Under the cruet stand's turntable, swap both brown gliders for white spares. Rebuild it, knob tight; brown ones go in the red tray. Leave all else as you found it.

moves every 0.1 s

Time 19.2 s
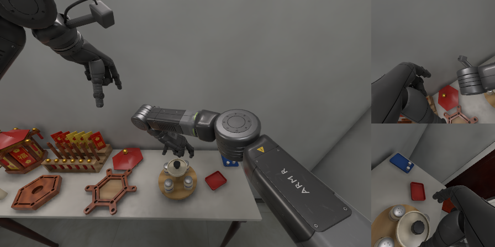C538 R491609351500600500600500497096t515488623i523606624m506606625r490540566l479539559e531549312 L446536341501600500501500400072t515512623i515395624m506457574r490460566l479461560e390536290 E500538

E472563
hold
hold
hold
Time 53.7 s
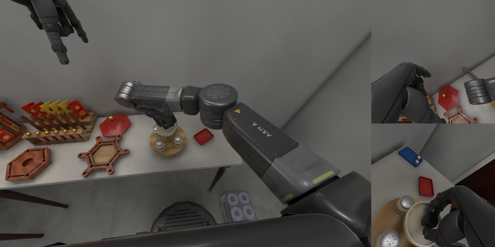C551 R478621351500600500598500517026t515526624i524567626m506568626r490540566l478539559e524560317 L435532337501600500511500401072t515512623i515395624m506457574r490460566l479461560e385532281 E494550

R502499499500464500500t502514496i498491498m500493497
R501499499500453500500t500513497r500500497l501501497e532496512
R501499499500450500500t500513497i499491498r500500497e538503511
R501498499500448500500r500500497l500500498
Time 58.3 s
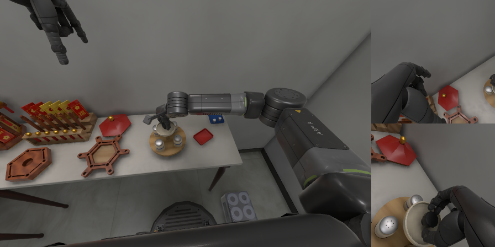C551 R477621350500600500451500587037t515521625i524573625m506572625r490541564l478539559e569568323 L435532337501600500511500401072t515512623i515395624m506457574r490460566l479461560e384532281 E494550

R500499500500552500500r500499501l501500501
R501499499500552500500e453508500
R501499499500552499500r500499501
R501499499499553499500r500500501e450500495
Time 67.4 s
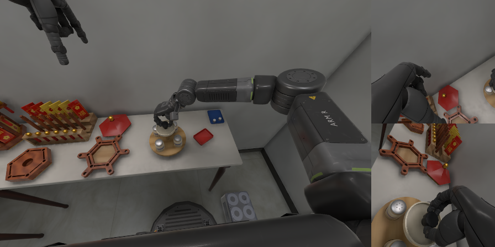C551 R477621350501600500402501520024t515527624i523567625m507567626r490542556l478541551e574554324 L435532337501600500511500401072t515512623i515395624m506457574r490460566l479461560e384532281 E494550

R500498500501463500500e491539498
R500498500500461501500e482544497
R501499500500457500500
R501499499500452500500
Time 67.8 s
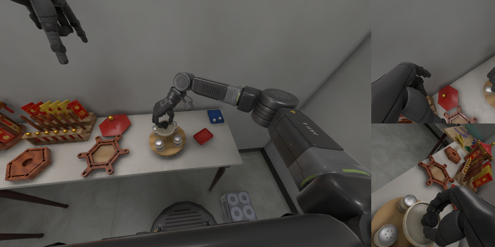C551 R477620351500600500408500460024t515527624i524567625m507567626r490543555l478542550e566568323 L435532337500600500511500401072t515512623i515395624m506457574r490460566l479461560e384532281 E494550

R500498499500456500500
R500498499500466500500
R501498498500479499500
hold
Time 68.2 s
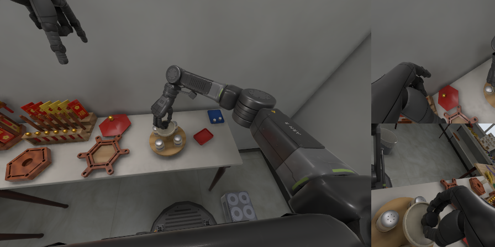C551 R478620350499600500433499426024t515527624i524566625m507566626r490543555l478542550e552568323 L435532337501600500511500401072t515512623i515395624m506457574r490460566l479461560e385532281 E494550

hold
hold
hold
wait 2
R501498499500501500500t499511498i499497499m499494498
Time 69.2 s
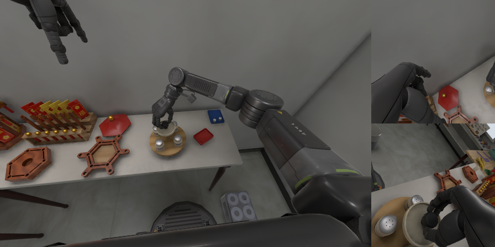C551 R478620351500600500416501445027t514525624i524568625m507568626r490543555l478542550e557569323 L435532337501600500511500401072t515512623i515395624m506457574r490460566l479461560e385532281 E494550

R502499499500545501500t501498500i500503500m500503500e543498498
R502499499500546501500t501495500i500505500m500506500r500499501l500499501
R501498499500542501500t501496500r500499502l501497503
R500499498500540501500t500498500m500502499r500498506l500499504
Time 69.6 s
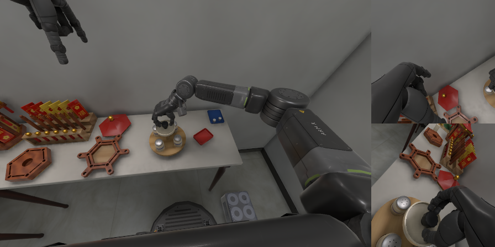C551 R477620351500600501400500507037t515521624i524572625m507573626r490542557l478540552e572567322 L435532337501600500511500401072t515512623i515395624m506457574r490460566l479461560e384532281 E494550

R500499498500539501500r500499504l501498504e512493499
R501499499499539500500r500499506l501499506
R501499500499541500500r500499505l501499504
R501498500500542500500
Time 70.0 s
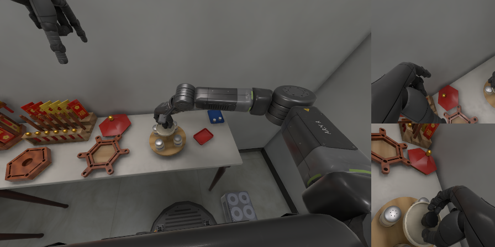C551 R478620350500600500421500562037t515521624i524573625m507573625r490541564l479539558e575565322 L435531337501600500511500401072t515512623i515395624m506457574r490460566l479461560e385532281 E494550

R500499499500544500500l500500501
R500498499500548500500r500500501l500500501
R500499500500551500500
R500499500500553500500e456509501
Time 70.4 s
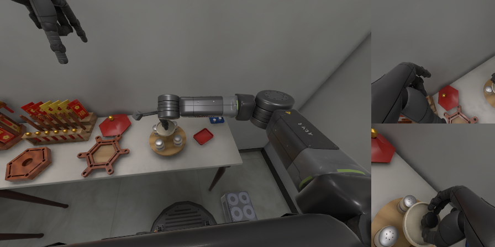C551 R477620351499600500481500598037t515521624i524573625m507573625r490540566l479539559e565569323 L435531337501600500511500401072t515512623i515395624m506457574r490460566l479461560e385532281 E494550

R501500499500553499500
R501499499500553499500
R501500498500552499500e451497496
R502500498499552499500e452478498
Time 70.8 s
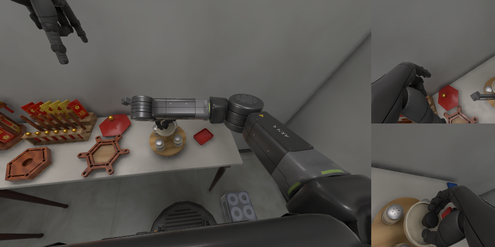C551 R477620350499600500555500584037t515521624i524573625m507573625r490540566l479539559e545571322 L435532337501600500511500401072t515512623i515395624m506457574r490460566l479461560e385532281 E494550

R502499499499552499500t500505500i500496500m500496500e455475495
R501498500500553500500e455480491
R501498499500548500500t500505500i500495500m500496500e462484489
R502498499500538500500t500505500i500495500m500496500e469486491
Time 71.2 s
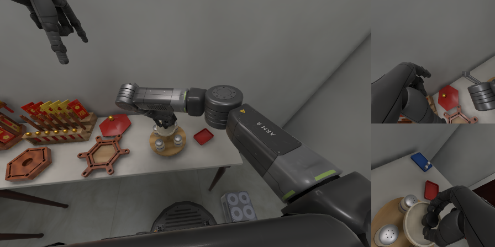C551 R478620351500600500597500525028t515525625i524568625m507569625r490540566l479539559e528563319 L435532337501600500511500401072t515512623i515395624m506457574r490460566l479461560e385532281 E494550

R502498499500521500500m500496500
R501499499500497500500t501504499i499499500m500499500e499493500
R501499499500477500500t502509498i499498499m499497499r500500498l500501498e513490506
R502499499500461500500t502514496i499494498m499495497r500500497l501500497e525494511
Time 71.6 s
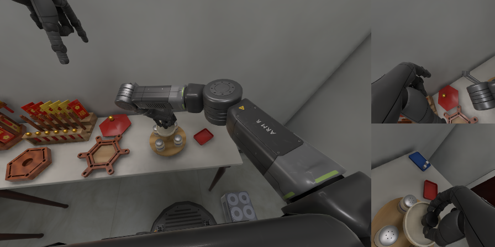C551 R478620350500600500593500536025t515527624i524567625m506567625r490540565l478539558e526558319 L435532337501600500511500401072t515512623i515395624m506457574r490460566l479461560e385531282 E494550

R502499499500451500500l501501497e536501512
R502499500500448500500t500514496i499493498m500494498r500500497l501501497e541506511
R502498500500448500500r500500497
R501498500500449501500l500500498
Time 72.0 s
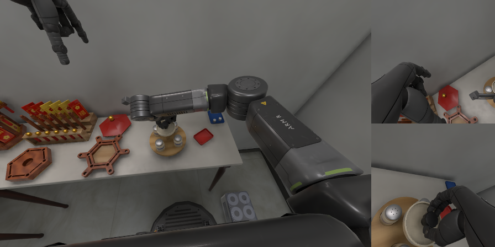C551 R478620351500600500541500591024t516527624i524567625m506566625r490540561l479540555e543559324 L435532337501600500511500401072t515512623i515395624m506457574r490460566l479461560e385532282 E494550

R501499500500449501500r500500497l500500498
R501498500501448500500e545489503
R501498500501449500500r500501497l500501498
R501499500500448501500e541491498
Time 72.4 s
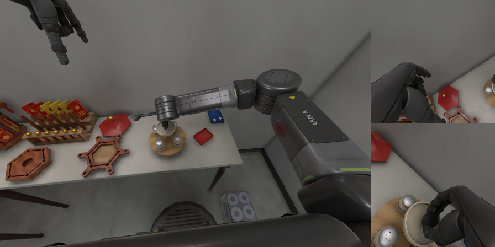C551 R477620350501600500466500594024t515527624i524567625m506566625r490541558l479541552e562555325 L435532337501600500511500401072t515512623i515395624m506457574r490460566l479461560e385532281 E494550

R501499500499450501500
R501498499500455501500r499501499l500501499
R501499499500459501500
R501499500499463500500
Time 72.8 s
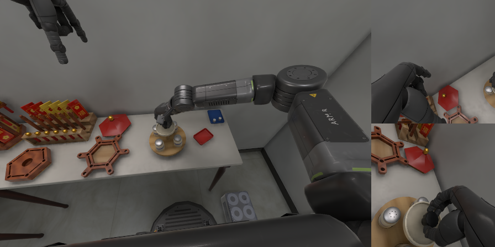C551 R478620350501600500415500553024t515528624i524567625m506567625r490542557l478542551e573552324 L435532337501600500511500401072t515512623i515395624m506457574r490460566l479461560e385532281 E494550

R501498500500467500500t499513496r500501499
R500498500500468501500
R500498500500467501500
R500498500501465501500e492535499
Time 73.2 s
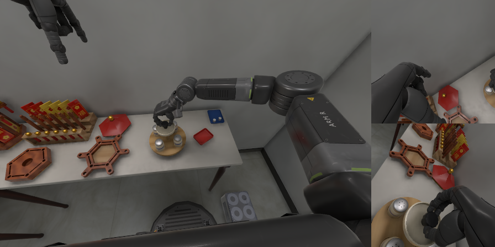C551 R477620351500600500400500508024t515527624i524566625m506566625r490543556l478542551e573555324 L435531337501600500511500401072t515512623i515395624m506457574r490460566l479461560e385532281 E494550

R500498500501462500500e484544497
R501498500500458500500
R501499499500452500500
R500498499500454500500
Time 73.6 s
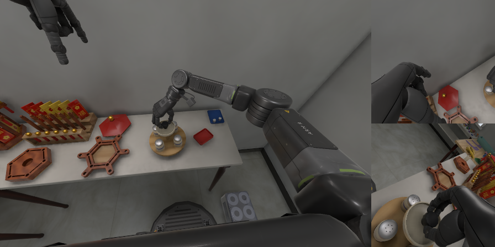C551 R477620351499600500416500446024t515528624i524567625m506566625r490543556l478542551e562568323 L435532337500600500511500401072t515512623i515395624m506457574r490460566l479461560e385532281 E494550

R500498499500465500500
R500498498500478500500
R501498498500490499500
hold
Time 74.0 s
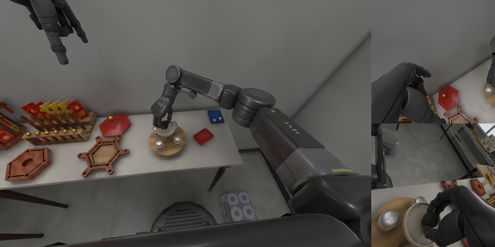C551 R478620350499600500433499426024t515527624i524566625m506566625r490543556l478542551e551568323 L435532337501600500511500401072t515512623i515395624m506457574r490460566l479461560e385532281 E494550

hold
hold
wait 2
R500498499501501500500t499508498i500496499m500497499
R500498499501504500500t500501500i500499500m500499500
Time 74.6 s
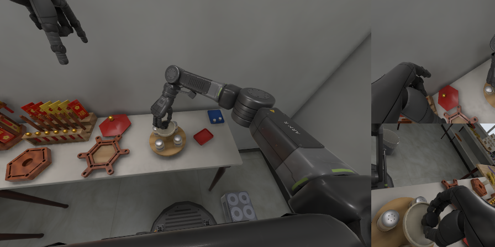C551 R478620350500600500433500426024t514527624i524566625m506566625r490543556l478542551e551567323 L435532337501600500511500401072t515512623i515395624m506457574r490460566l479461560e385532281 E494550

R501498499500513500500t500499500i500501500m500501500
R501499499500523500500t500499500i500502500m500502500
R502500499500536500500t500499500i500503500m500503500
R502499499500545500500t501498500i500503500m500503500e543498498
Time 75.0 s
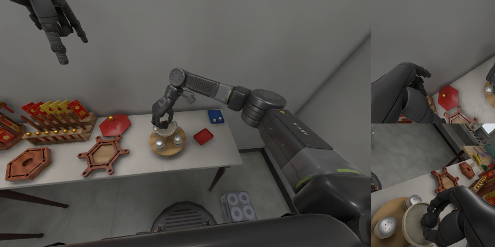C551 R477620351501600500412501452029t514524624i524568625m506568625r490543556l478542551e561569323 L435532337501600500511500401072t515512623i515395624m506457574r490460566l479461560e385532281 E494550

R502499499500546501500t501497500m500503500
R501498499500541501500i500502500r500499502l500499501
R501499498500538501500i500502500m500502500r500499504l501498503
R500499499500537501500t500499500l501497504
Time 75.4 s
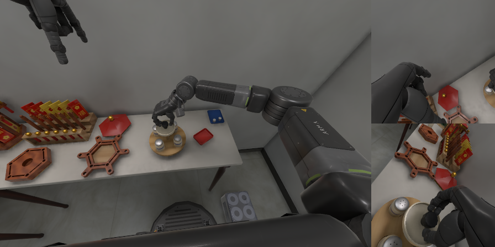C551 R477620351500600501401500514034t515522624i524571625m506571625r490542558l478541552e574565322 L435531337501600500511500401072t515512623i515395624m506457574r490460566l479461560e384532281 E494550

R501499499499537500500m500501500r500499506l501499505
R501499499499539500500
R501499499500542500500i500501500r500499505l500500503
R500499499501543500500r500500502
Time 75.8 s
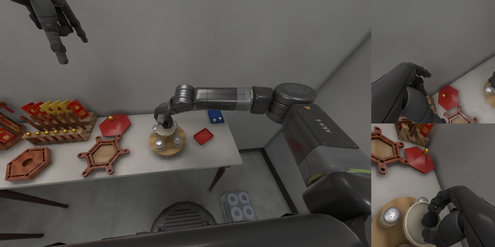C551 R478620350500600500424500565036t515521624i524572625m506572625r490540564l479540557e574563323 L435532337501600500511500401072t515512623i515395624m506457574r490460566l479461560e385532281 E494550

R500498500500547500500r500500502l500500502
R500499500500551500500
R500499500500552500500
R501499499500553500500e453511499
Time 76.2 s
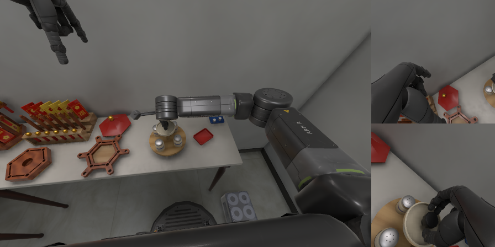C551 R477620351499600500487500599036t515521624i524573625m506572625r490540566l478539559e561568323 L435532337501600500511500401072t515512623i515395624m506457574r490460566l479461560e385532281 E494550

R501499499500552499500
R501500499499552499500e450499496
R502500498499552499500e452485496
R502499499500552499500t500503500i500498500m500498500e454481494
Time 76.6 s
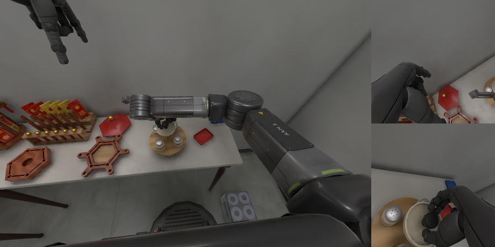C551 R478620351499600500560501580036t515521624i524573625m506572625r490540566l478539559e541568322 L435532337501600500511500401072t515512623i515395624m506457574r490460566l479461560e385532281 E494550

R501498499500552499500t500505500i500496500m500496500e456485490
R501499499500549500500e461485489
R501498499500540500500t500504500i500496500m500496500e468484490
R501498499500525500500t500504500i500496500m501496500e479488493
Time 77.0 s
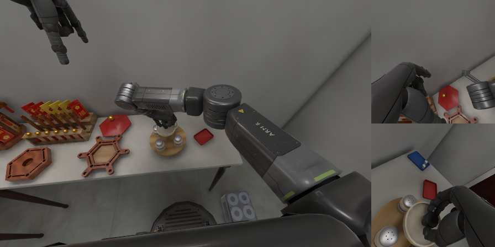C551 R478620351500600500598500522028t514526624i524569625m506568625r490540566l478539559e525561318 L435532337501600500511500401072t515512623i515395624m506457574r490460566l479461560e385532281 E494550

R502498499500502500500t501499500m501499500
R502499499500481500500t501501500i499501500
R502499499500464500500t501507499i499498500m500497499r500500499l501500499
R501498499500453501500t501514497i499496499m499495498r500500497l501500497e535499512
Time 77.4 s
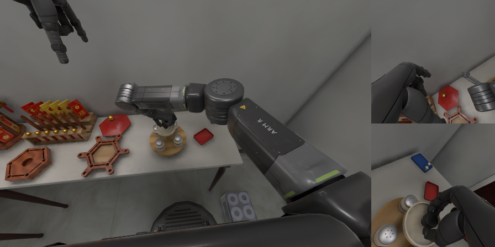C551 R478620351500600500591500542027t516526625i524568625m507567625r490540566l479539559e529558320 L435531337501600500511500401072t515512623i515395624m506457574r490460566l479461560e385531282 E494550

R501498499500449500500t500515496i499494499m499494498e540506511
R502498499500448500500t500515496i499493498m500493498r500500497
R502497500500447500500t499514496m500493498r500500497l500500498
R502497500500448500500l500500498
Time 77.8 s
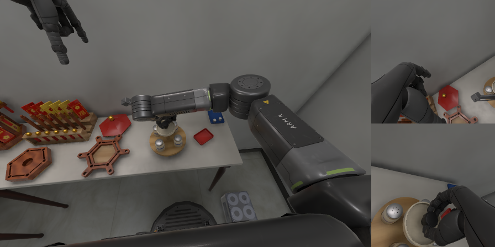C551 R478620350500600500535500594024t516528624i523567625m506567625r490540562l479540556e547558324 L435532337501600500511500401072t515512623i515395624m506457574r490460566l479461560e385532281 E494550

R501497500500449501500r500500497l500501498
R501497500500448501500r500500497l501501498e545490501
R501497500500448501500
R501497500500449501500t498514496i500494499r500501497l500501498e535491497
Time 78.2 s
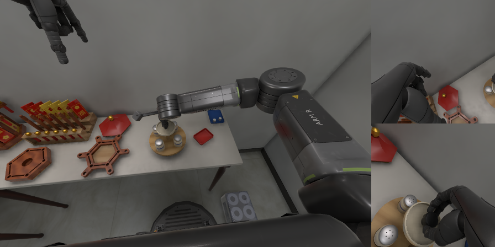C551 R477620350501600500460501592024t516528624i523567625m506567625r490540559l479541553e565554325 L435531337501600500511500401072t515512623i515395624m506457574r490460566l479461560e385532281 E494550

R501497500500455501500
R501497500500459501500
R501497500500462501500r500501499l500501499
R501497500500466501500
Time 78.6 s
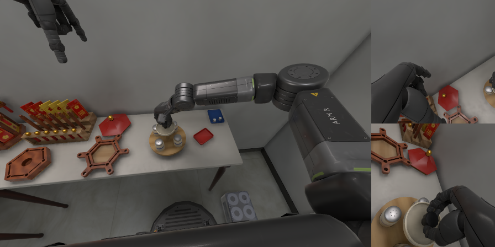C551 R478619350501600500413501549024t515528624i524566625m506567625r490541557l478542552e573551324 L435531337501600500511500401072t515512623i515395624m506457574r490460566l479461560e385531281 E494550

R501497500500469501500
R501497501500469501500r499501499
R500497500501465500500e492533499
R500497500501462500500e484542498
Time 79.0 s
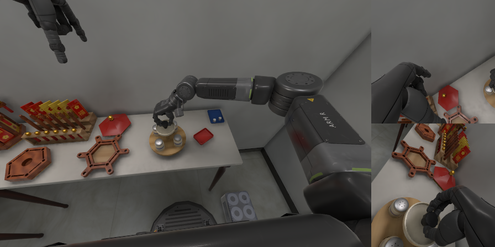C551 R477619350500600500400500504024t515528624i524566625m506567625r490542556l478542551e573558324 L435531337501600500511500401072t515512623i515395624m506457574r490460566l479461560e385532281 E494550

R501497500500458500500e473536498
R501500499500453500500
R500500499500455500500
R500500499500463500500
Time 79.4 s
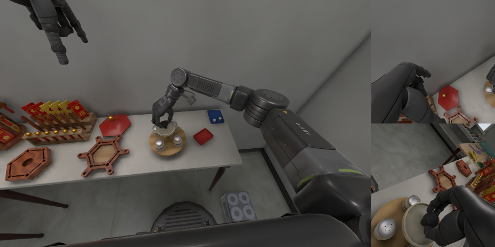C551 R477619351499600500418499443023t514528624i524566625m506567625r490542556l478542551e558569323 L435532337500600500511500401072t515512623i515395624m506457574r490460566l479461560e385532281 E494550

R501499499500475500500
R501499498500488499500
hold
hold
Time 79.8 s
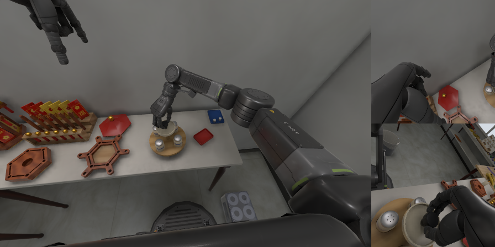C551 R477619350500600499433499425024t514528624i524566625m506567625r490542556l478542551e550568323 L435532337501600500511500401072t515512623i515395624m506457574r490460566l479461560e385532281 E494550

R501499499501500500500t502512497i499496499r500501500
Rt502509498i499497499m500494498
hold
hold
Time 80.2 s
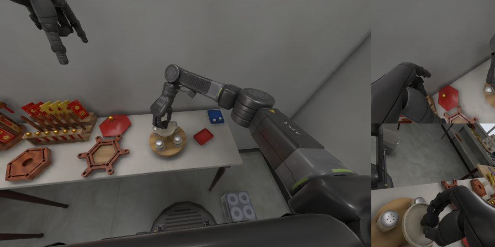C551 R477619350500600500433500425024t515527624i524566625m506567625r490543556l478542551e550568323 L435532337501600500511500401072t515512623i515395624m506457574r490460566l479461560e385532281 E494550

R501494499500503500500 L506507500500501500500e499499498
R502488499500507500500 L511517502500502500500e496500495
R503482501500511500500 L516528503500503500500e495501494
R505479504500514500500 L520536504500504500500e497506498
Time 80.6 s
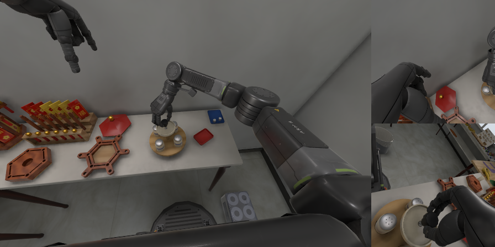C551 R478615351500600500427500432024t515527624i524567625m506567625r490543556l478542551e554566324 L439539338501600500509500400072t515512623i515395624m506457574r490460566l479461560e383532279 E494550

R510483511500516500500 L523543506500505500500
R514491517500517501500e519493501 L525547507500506500500
R516499520500518501500 L526548507500506500500
R517504521500519500500 L526547506501506500500
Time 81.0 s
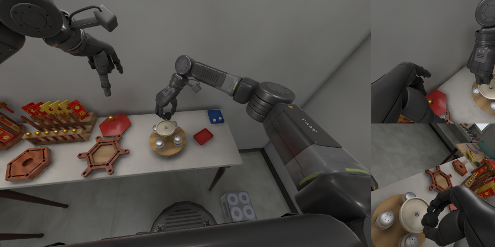C551 R482611358500600500412500453024t515527624i524567625m506567625r490543556l478542551e562563324 L449559342500600499500499400072t515512623i515395624m506457574r490460566l479461560e384540282 E494550

R517509520500519500500 L526547506501506500500
R516512519500518500500 L525547506500505500500
R516514519500518500500 L524547506500505500500
R515516519500519500500 L525548506501506500500
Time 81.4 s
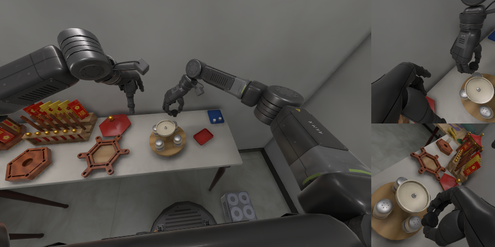C551 R489616367500600499402500479024t515527624i524567625m506567625r490543556l478542551e569566323 L459580345500600500492500400072t515512623i515395624m506457574r490460566l479461560e387550288 E494550

R515517517501519500500 L524548506501506500500
R514518516501519500500 L524548506500505500500
R513520515500519500500e510505497 L524548506500505500500
R512520515500519500500 L523547506501505500500
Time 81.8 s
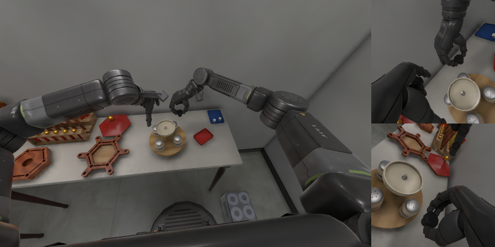C551 R495625374500600499400500508024t515527624i524567625m506567625r490543556l478542551e574569321 L469602348500600500484499401072t515512623i515395624m506457574r490460566l479461560e393561292 E494550

R511520514501519500500 L520544505501505500500
R510522512501518500500 L517539504500505500500
R509524511500518500500 L512529502500504499500e509513503
R509524510500519500500 L507519501
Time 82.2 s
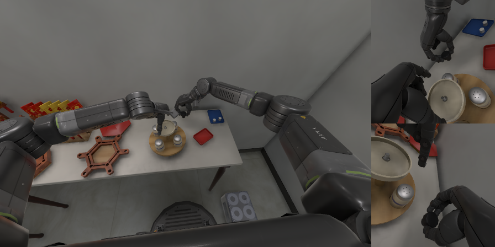C551 R499635380500600499407500535024t515527624i524567625m506567625r490543556l478542551e576572320 L477619350500600499477499403072t515512623i515395624m506457574r490460566l479461560e398570294 E494550

R507524508501519500500t500511498i499496499 L503508500501501500500
R506526507501518500500
R504524505500517500500
R502521503500515500500e494504500
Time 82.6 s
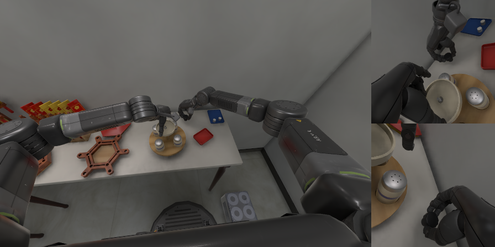C551 R502646384500600500419500559024t514528625i524567625m506567625r490543556l478542551e576576319 L477621351500600500476500403072t515512623i515395624m506457574r490460566l479461560e399571294 E494550

R501516501501512500500e496502500
R500510500501508500500e497502500
R500505498e498502500
R500500499500501500500
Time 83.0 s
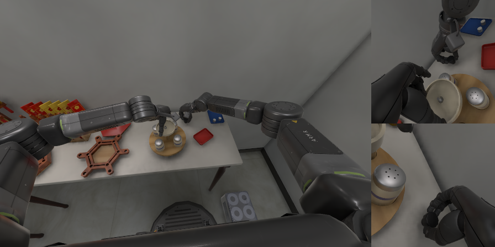C551 R502652384500600500427500569024t514528625i523567625m506567625r490543556l478542551e575576319 L477621351500600500476500403072t515512623i515395624m506457574r490460566l479461560e399571294 E494550

R500498499
hold
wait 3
L500498498
hold
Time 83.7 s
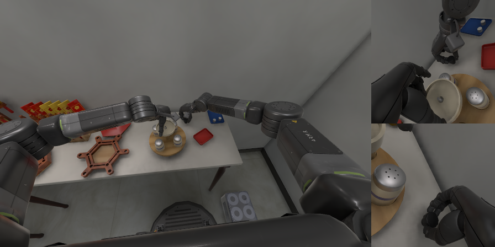C551 R502652384500600500428500569024t514528625i523567625m506567625r490543556l478542551e575576319 L477621350500600500476500403072t515512623i515395624m506457574r490460566l479461560e399571294 E494550

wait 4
R500500499 L500500499
R500504499 L500506499
R500507499 L500511500
R500507499 L500512500500499500500
